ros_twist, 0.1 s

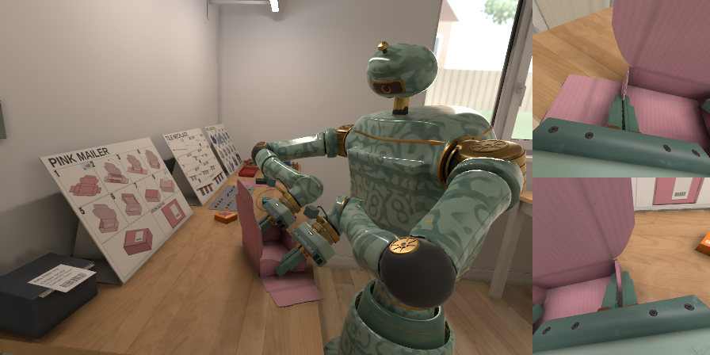R 496 -82 30, 80 3 -60, 3 -100 0, 6. L 470 83 17, 80 2 -60, 3 -100 1, 1. Base. Camera 684 625 377, -29 -93 -24, -96 29 5

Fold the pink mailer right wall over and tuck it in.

right_twist: {linear: {x: 0.003, y: -0.006, z: -0.014}, angular: {x: 0.00, y: 0.00, z: 0.00}}
right_gripper: {position: 0.006}
left_twist: {linear: {x: 0.000, y: 0.000, z: 0.000}, angular: {x: 0.00, y: 0.00, z: 0.00}}
left_gripper: {position: 0.000}
cmd_vel: {linear: {x: 0.000, y: 0.000}, angular: {z: 0.00}}
